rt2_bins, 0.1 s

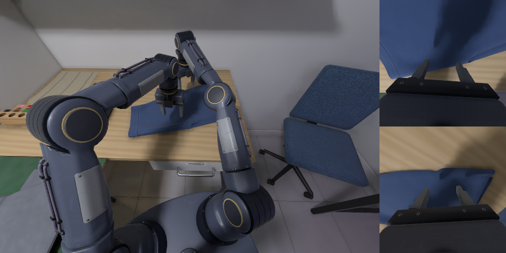R 676 -198 875, 3 -2 -100, 23 -97 2, 68. L 488 -78 875, 0 0 -100, -41 -91 0, 69. Base. Head -17 52. Camera 46 -23 1336, 59 -18 -79, -30 -96 0

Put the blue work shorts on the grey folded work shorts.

0 127 134 126 130 131 117 85 126 120 126 128 128 137 86 128 128 128 128 128
